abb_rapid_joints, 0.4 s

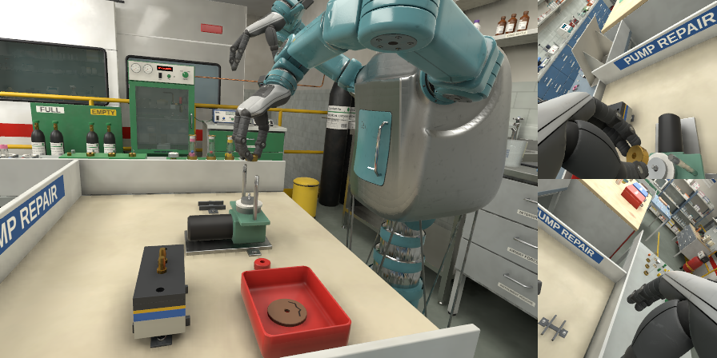R joints 129 21 -83 106 -96 96 -96, 464 -33 369, 0 0 -100, 100 0 0, 96, tips 15 -12 123, 21 106 124, 4 106 125. L joints 112 40 -101 121 66 -103 123, 486 206 182, 0 -1 -100, -71 -70 0, 17, tips 16 -30 124, 24 -62 125, 7 -62 125. Torso joints 263. Base. Camera 535 834 284, -13 -96 -24, -99 12 6
T_ROB_R: MoveAbsJ [128.5,20.7,-82.6,105.7,-95.8,96.3,-95.8], vmax, fine, tool0;
T_ROB_R: g_MoveTo 96.0;
T_ROB_R: Set_thumb [15.0,-12.0,123.1];
T_ROB_R: Set_index [21.2,105.6,124.3];
T_ROB_R: Set_middle [4.0,106.3,125.3];
T_ROB_L: MoveAbsJ [111.9,39.8,-101.2,121.0,66.0,-103.0,122.9], vmax, fine, tool0;
T_ROB_L: g_MoveTo 16.8;
T_ROB_L: Set_thumb [15.5,-29.8,124.2];
T_ROB_L: Set_index [23.6,-61.5,125.2];
T_ROB_L: Set_middle [6.6,-61.7,125.4];
Set_torso [263.5];
Set_base [0.0,0.0,0.0];

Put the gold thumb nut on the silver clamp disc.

T_ROB_L: MoveAbsJ [106.3,41.0,-104.4,119.9,60.3,-101.9,127.3], vmax, fine, tool0;
T_ROB_L: g_MoveTo 1.9;
T_ROB_L: Set_thumb [16.5,-41.8,121.2];
T_ROB_L: Set_index [22.6,-55.8,123.3];
T_ROB_L: Set_middle [6.4,-55.8,123.3];
Set_base [-0.1,0.0,0.0];
